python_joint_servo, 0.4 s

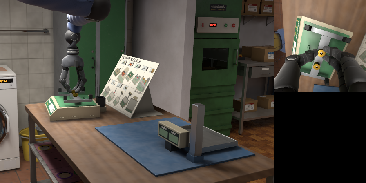R joints 79 3 -94 84 -84 -10 170, 706 186 117, -1 0 -100, 100 2 -1, 12, tips 0 -18 176, 15 17 178, -15 18 178. Torso joints 892. Base. Camera 44 -1461 493, 53 82 -21, 85 -53 3
arm.servo_j([1.378, 0.057, -1.643, 1.470, -1.467, -0.181, 2.962])
arm.gripper.move(0.012)
arm.move_thumb(0.000, -0.018, 0.176)
arm.move_index(0.015, 0.017, 0.178)
arm.move_middle(-0.015, 0.018, 0.178)
torso.move(0.892)
base.move(0.000, 0.000, 0.000)

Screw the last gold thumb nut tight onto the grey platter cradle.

arm.servo_j([1.440, 0.049, -1.736, 1.480, -1.389, -0.111, 2.665])
arm.gripper.move(0.017)
arm.move_thumb(0.000, -0.020, 0.176)
arm.move_index(0.015, 0.019, 0.178)
arm.move_middle(-0.015, 0.021, 0.178)
